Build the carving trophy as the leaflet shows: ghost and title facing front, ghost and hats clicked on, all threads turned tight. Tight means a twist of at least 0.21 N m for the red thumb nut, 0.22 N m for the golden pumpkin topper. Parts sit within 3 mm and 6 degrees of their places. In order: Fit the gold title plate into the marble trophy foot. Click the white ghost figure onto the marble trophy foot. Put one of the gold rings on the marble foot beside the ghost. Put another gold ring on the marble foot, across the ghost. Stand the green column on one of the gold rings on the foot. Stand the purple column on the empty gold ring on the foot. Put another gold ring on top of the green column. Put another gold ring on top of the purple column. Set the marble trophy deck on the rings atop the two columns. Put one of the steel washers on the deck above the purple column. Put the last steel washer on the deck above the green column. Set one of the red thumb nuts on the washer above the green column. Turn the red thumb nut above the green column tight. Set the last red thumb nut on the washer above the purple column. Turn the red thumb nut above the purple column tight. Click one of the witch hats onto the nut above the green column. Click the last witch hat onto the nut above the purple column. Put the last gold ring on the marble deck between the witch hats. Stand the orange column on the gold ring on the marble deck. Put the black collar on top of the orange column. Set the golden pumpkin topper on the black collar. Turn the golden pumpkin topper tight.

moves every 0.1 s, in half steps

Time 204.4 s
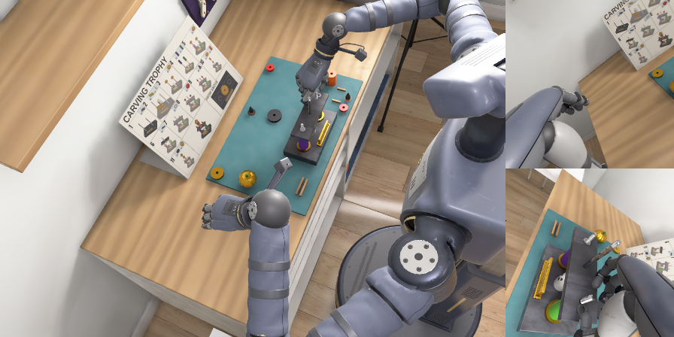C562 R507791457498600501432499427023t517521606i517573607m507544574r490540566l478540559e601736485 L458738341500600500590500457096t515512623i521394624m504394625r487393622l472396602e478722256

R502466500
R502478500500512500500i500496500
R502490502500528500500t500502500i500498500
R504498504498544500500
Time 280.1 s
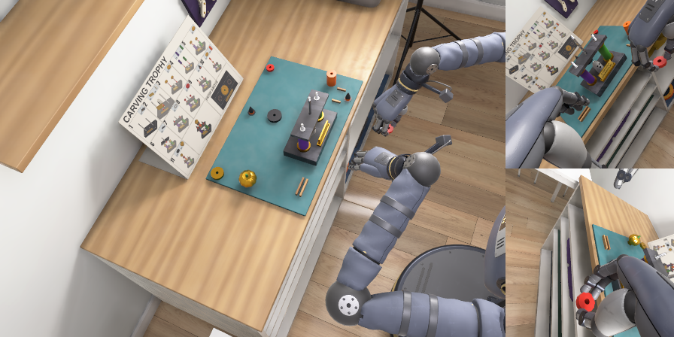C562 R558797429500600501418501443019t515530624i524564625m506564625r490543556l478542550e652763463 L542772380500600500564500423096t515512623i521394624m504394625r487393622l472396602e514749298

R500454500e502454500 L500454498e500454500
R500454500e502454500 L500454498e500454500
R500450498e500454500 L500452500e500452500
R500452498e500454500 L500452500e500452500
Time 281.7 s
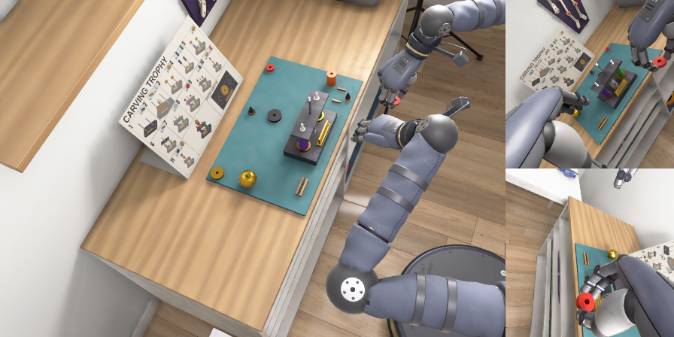C562 R558763429500600501418501443019t515530624i524564625m506564625r490543556l478542550e652728463 L542738380500600500564500423096t515512623i521394624m504394625r487393622l472396602e514714297

L500498500
hold
hold
B501500500
B508500500
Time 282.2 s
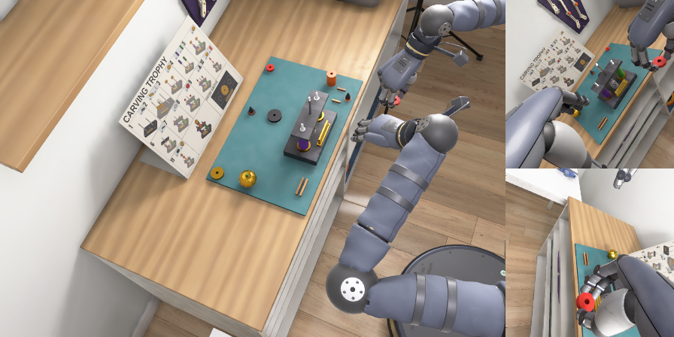C562 R558763429500600501418501443019t515530624i524564625m506564625r490543556l478542550e652728463 L542738380500600500564500423096t515512623i521394624m504394625r487393622l472396602e514714298

B521500500
B535500500
B547500500
B556500500
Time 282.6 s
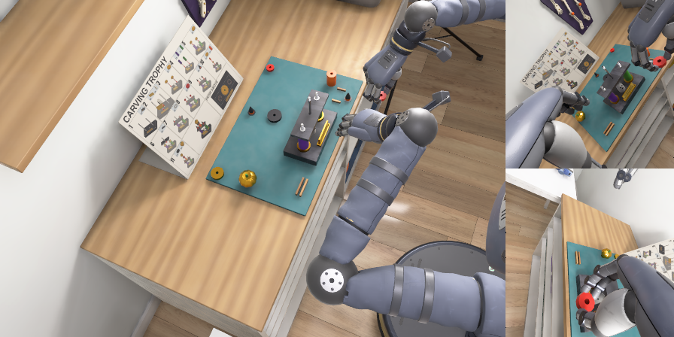C562 R547763435500600501418500443019t515530624i524564625m506564625r490543556l478542550e640728469 L531738386500600500564500423096t515512623i521394624m504394625r487393622l472396602e502714303

B561500499
B562500499
B560500499
Rt500513496 B554500500
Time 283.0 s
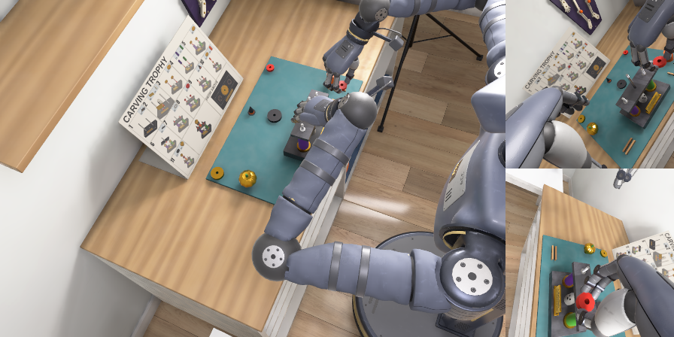C562 R522763446500600500418501443019t515530624i524564625m506564625r490543556l478542550e616728480 L506738397500600500564500423096t515512623i521394624m504394625r487393622l472396602e478714315

B545500500
B533500500
R506496496500500502500 B519500500
hold
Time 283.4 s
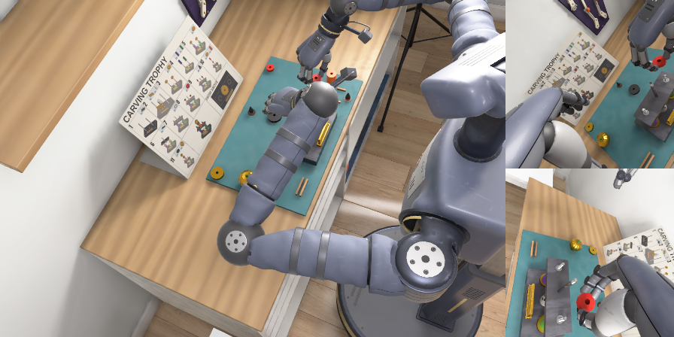C562 R508764453501600500418501443019t514530624i524564625m506564625r490543556l478542550e603728486 L492739404501600499564499423096t515512623i521394624m504394625r487393622l472396602e464714321

hold
hold
Rt503513496m501495498
hold
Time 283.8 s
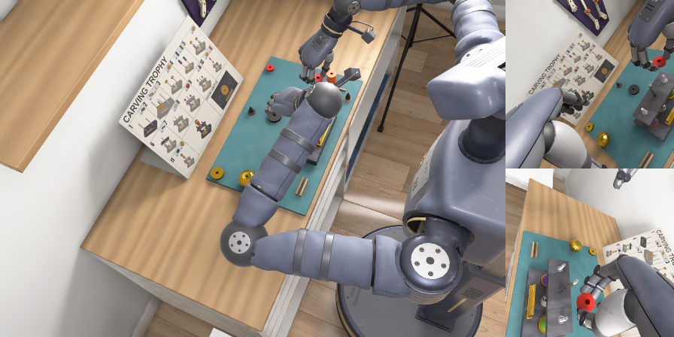C562 R510763452500600500418500443019t514530624i524564625m506564625r490543556l478542550e603728486 L494738403500600500564500423096t515512623i521394624m504394625r487393622l472396602e464714321

hold
hold
hold
hold
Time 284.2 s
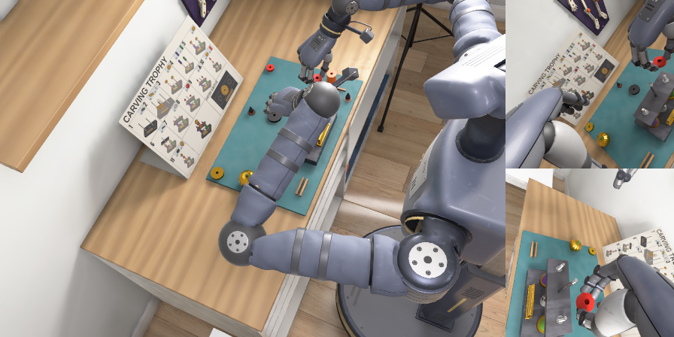C562 R509763453500600500418500443019t515530624i524564625m507564625r490543556l478542550e603728486 L493738404500600500564500423096t515512623i521394624m504394625r487393622l472396602e464714321

hold
R498502506 L488500479500496500500
R499510512 L475500456500490500500
R499544516 L463500433500486500500
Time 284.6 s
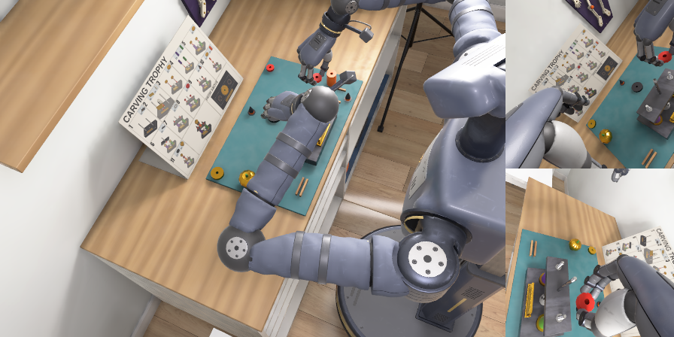C562 R509764454500600500418500443019t515530624i524564625m507564625r490543556l478542550e603728486 L490738400500600500566500425096t515512623i521394624m504394625r487393622l472396602e464714317

R499576516 L456500418500484500500
R499576510 L452500414500484500500
R500554506500498500500t503515496 L452500414500484500500
R500526502t503514496 L452500414500484500500
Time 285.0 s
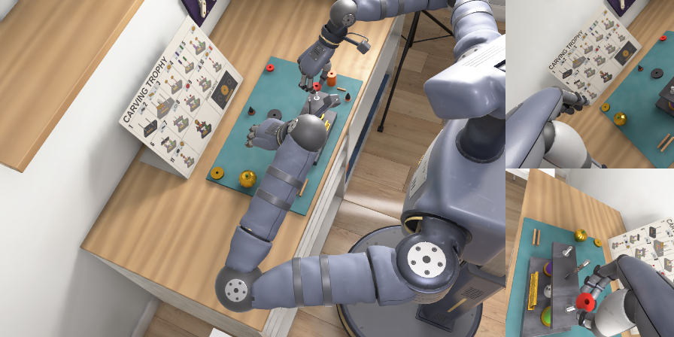C562 R509778456500600500418500443019t515530624i524564625m507564625r490543556l478542550e605731485 L481738382500600500575500433096t515512623i521394624m504394625r487393622l472396602e463717298

L454498414498484500500e513502403
R500498498t502514496 L454500414498484500500e521496405
L452500416500484500500
L452500416500484500500
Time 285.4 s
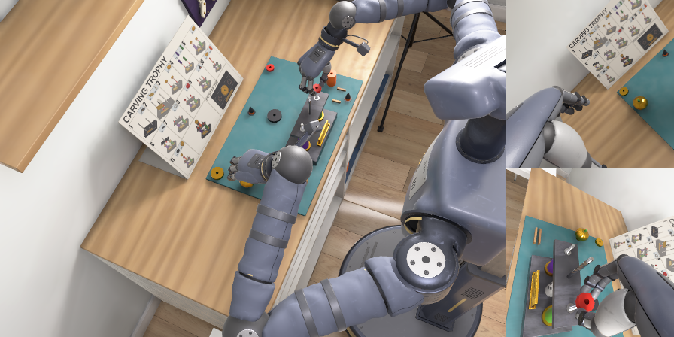C562 R509779456500600500418500443019t516530624i524564625m507564625r490543556l478542550e605732485 L471738364500600500582500443096t515512623i521394624m504394625r487393622l472396602e467717276

L454498416500484500500
L458500421500484500500
L461500429498484500500
L466498441498486500500
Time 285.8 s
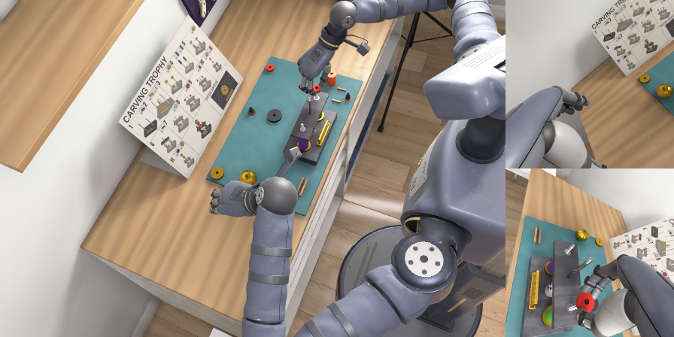C562 R509779456500600500418500443019t516530624i524564625m507564625r490543556l478542550e605732485 L461738347500600500588500453096t515512623i521394624m504394625r487393622l472396602e476718259

L475500458500490500500
L486500477
hold
hold
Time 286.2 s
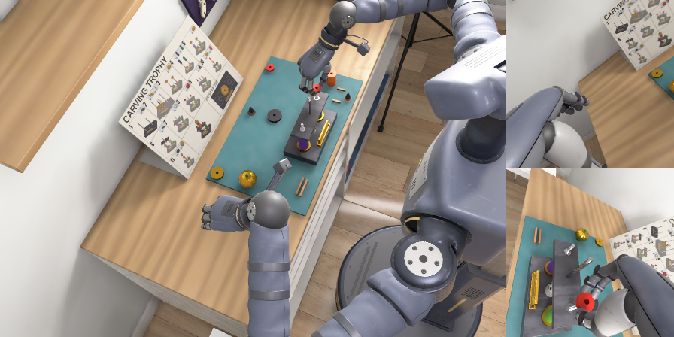C562 R509779456500600500418500443019t516530624i524564625m507564625r490543556l478542550e605732485 L458738341500600500590500457096t515512623i521394624m504394625r487393622l472396602e480717253

hold
R500510502498500500500
R500520502496500502500
R500522500
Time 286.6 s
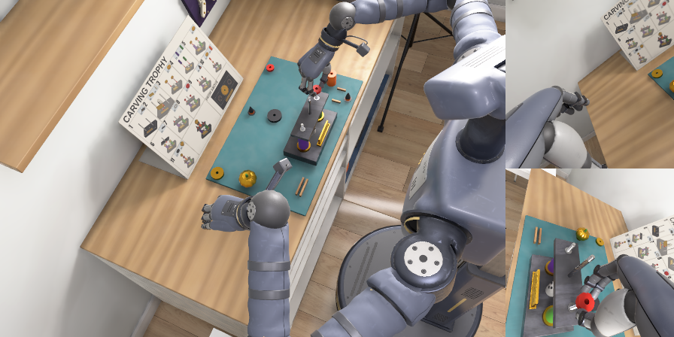C562 R508781456500600498418499443019t516530624i524564625m507564625r490543556l478542550e605732485 L458738341500600500590500457096t515512623i521394624m504394625r487393622l472396602e480717254

R500516500
R500510500
hold
hold
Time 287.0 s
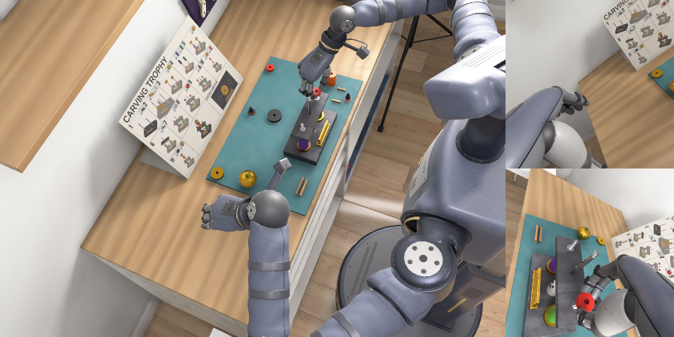C562 R508784457499600498418498443019t516530624i524564625m507564625r490543556l478542550e605733485 L458738341500600500590500457096t515512623i521394624m504394625r487393622l472396602e480717254

hold
hold
R500498500
hold
R500498500
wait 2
R502510500
R502520500
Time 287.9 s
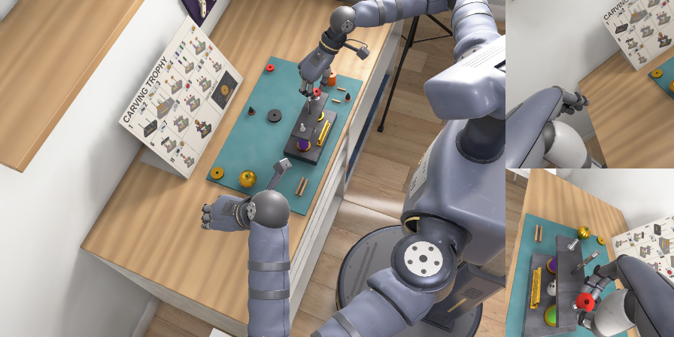C562 R509785457499600498418498443019t516530624i524564625m507564625r490543556l478542550e605733485 L458738341500600500590500457096t515512623i521394624m504394625r487393622l472396602e480717254

R500522500
R500518500
R500510500
hold
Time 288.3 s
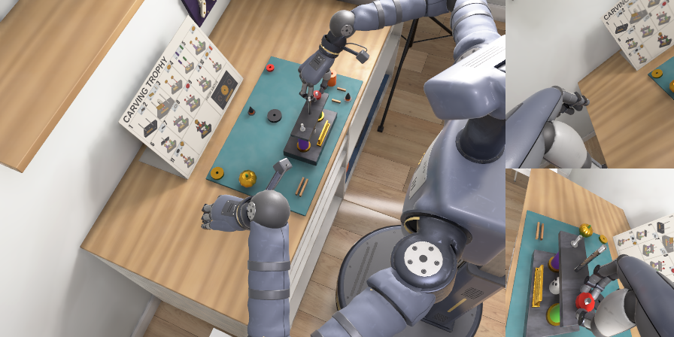C562 R509788457499600498418498443019t516530624i524564625m507564625r490543556l478542550e605734485 L458738341500600500590500457096t515512623i521394624m504394625r487393622l472396602e480717254

R500502500t501515495
Rt500514496
R500502500500506500500
R500502500500532498500t501516495i497489497
R500502500500562498500t502518495m500494498
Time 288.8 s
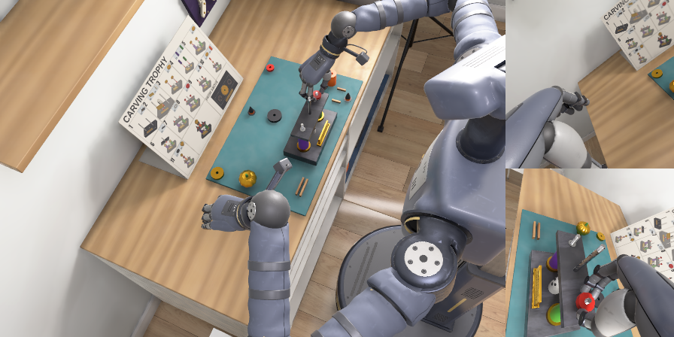C562 R509788456500600498413499451019t515530624i524564625m507564625r490543556l478542550e606734485 L458738341500600500590500457096t515512623i521394624m504394625r487393622l472396602e480717254

R500502500498578498500t503520493i497488496m500493497
R500502500498580498500e513518493
R500502502500570500500e503536488
R500502502500540500500
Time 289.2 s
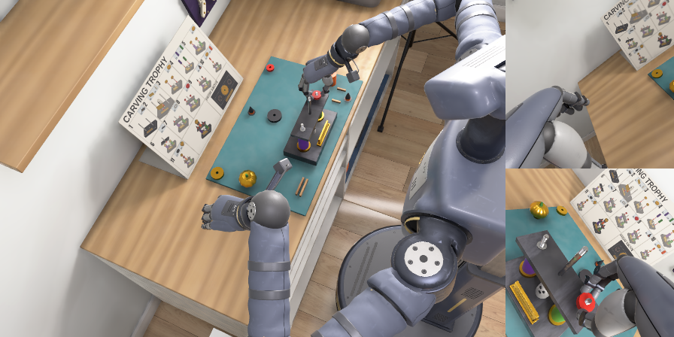C562 R509788456500600498400500503019t515530624i523564625m507564624r490543556l478542550e609736483 L458738341500600500590500457096t515512623i521394624m504394625r487393622l472396602e480717254

R500500502500514500500
hold
Rt502518494m500494498
Rt501510497i499493498m500497499
Rt500502500i500499500m500499500
R500502502t500499500i500501500m500501500
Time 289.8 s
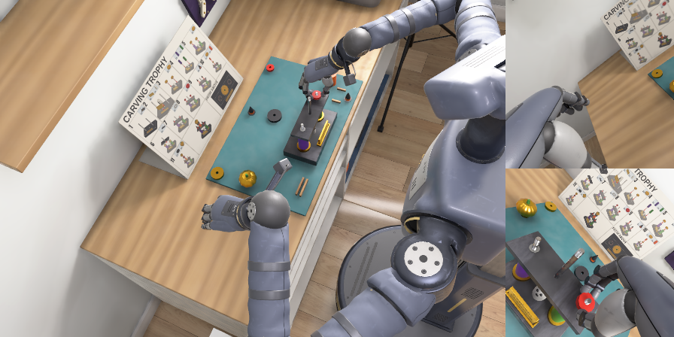C562 R509788456500600498400500509020t515529624i524564625m506564624r490543556l478542550e609737483 L458738341500600500590500457096t515512623i521394624m504394625r487393622l472396602e480717254

Rt500498500i499503500m500503500
R500502500t500497500i499503500m500504500
hold
Ri500501500m500501500
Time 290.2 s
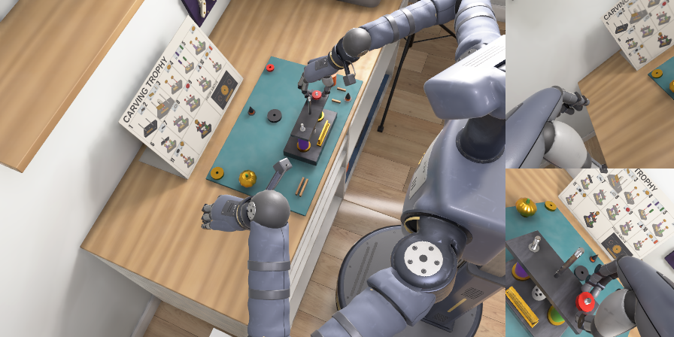C562 R509788457500600498400500509027t515526624i523568625m506568624r490543556l478542550e609737483 L458738341500600500590500457096t515512623i521394624m504394625r487393622l472396602e480717254

Rt500499500i500501500r500498504l500499503
R500498494t500499500m500501501r500499503
R499498484r500498507l501498506
R502498476r500500504l501499503
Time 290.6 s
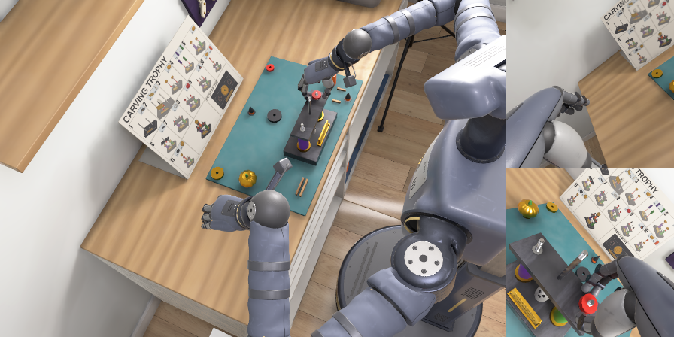C562 R509788454500600498400500509029t515525624i523568625m506569625r490541561l478540555e608738483 L458738341500600500590500457096t515512623i521394624m504394625r487393622l472396602e480717254

R512498475i501501500r500500504
R519498493r500500502l500500502
R517500541r500500502
R505502569
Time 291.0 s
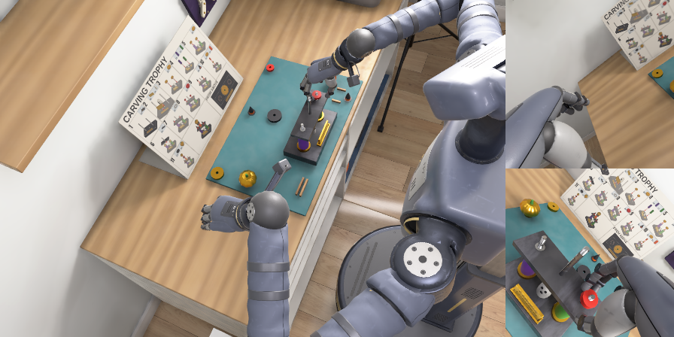C562 R511787457499600498400500509033t515525624i525573626m507573626r490541564l478540557e611735483 L457738340500600500590500457096t515512623i521394624m504394625r487393622l472396602e480717254

R482502553m499493498r500499501l500500502
R467502510i498495499m500498499r500499501
R471500454
R491498429m500501500r500500501
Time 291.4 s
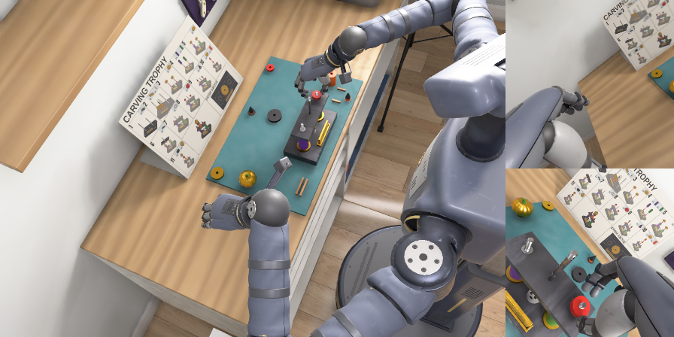C562 R506788456500600498400500509034t510520624i523569625m506569625r490540565l478539559e607739483 L458738341500600500590500457096t515512623i521394624m504394625r487393622l472396602e480717254

R520498445t504502500r500500501
R537500493t505505500
R530502550t501501500
R508502573
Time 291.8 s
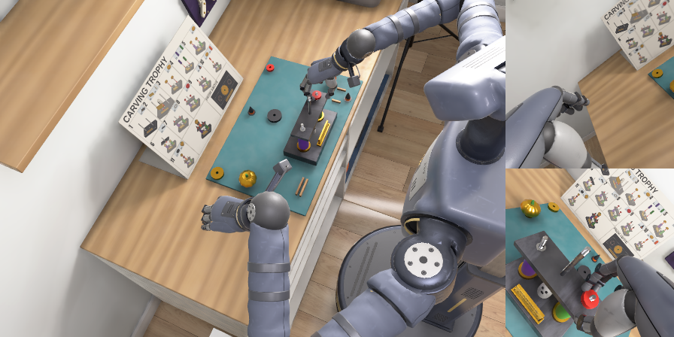C562 R511788457499600498400499509033t516525624i524573626m507573626r490540566l478540559e611736483 L458738340500600500590500457096t515512623i521394624m504394625r487393622l472396602e480717254

R480502555m499493499
R465502509m500498500
R472500452i500499500
R493496429
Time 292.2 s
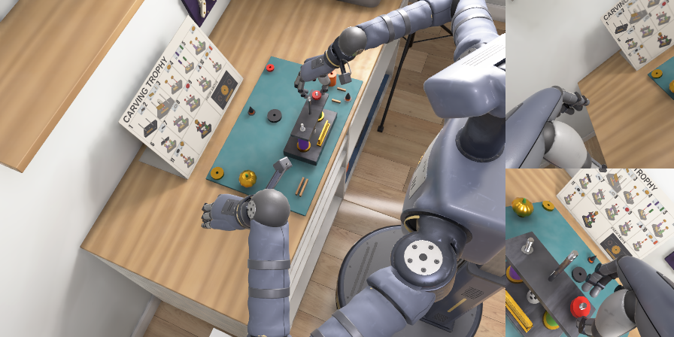C562 R506788456500600498400500509034t510520625i523569625m506569625r490540566l478540559e607739483 L458738341500600500590500457096t515512623i521394624m504394625r487393622l472396602e480717254

R522496446
R537500493t504505500
R530502550t501502500
R508502575
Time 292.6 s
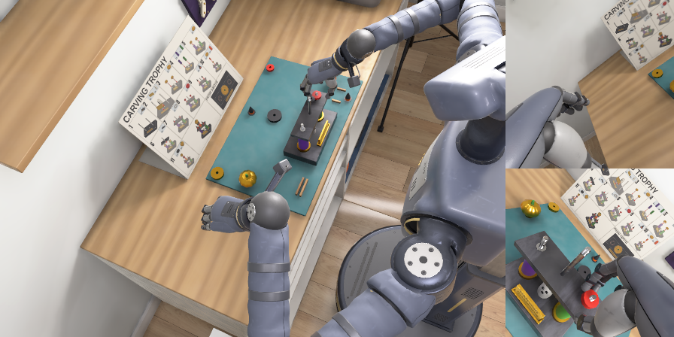C562 R511788457499600498400499509033t516525625i524573626m507573626r490540566l478540559e611736483 L458738340500600500590500457096t515512623i521394624m504394625r487393622l472396602e480717254

R480504555t499500500
R465502507i499495499
R472498452
R493498429
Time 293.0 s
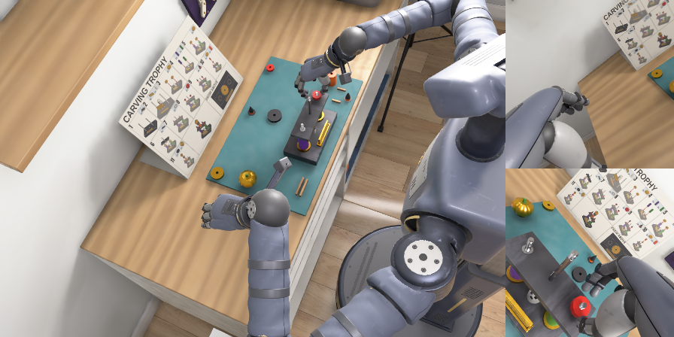C562 R506788456500600498400500509034t510520625i524569625m506569625r490540566l478540559e607740483 L458738341500600500590500457096t515512623i521394624m504394625r487393622l472396602e480717254

R522496446t504502500
R535498495t505505500
R528502550t502501500
R508504573
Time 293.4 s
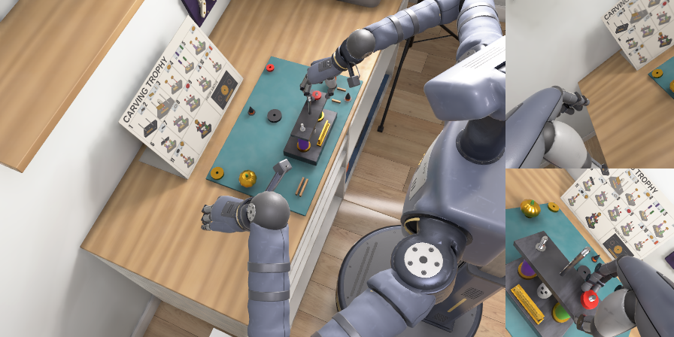C562 R511788457499600498400499509033t516525625i525572626m507573626r490540566l478540559e611736483 L458738340500600500590500457096t515512623i521394624m504394625r487393622l472396602e480717254

R482504555t499500499
R467502510t499500500
R472498452e458536497
R493498429e472526496
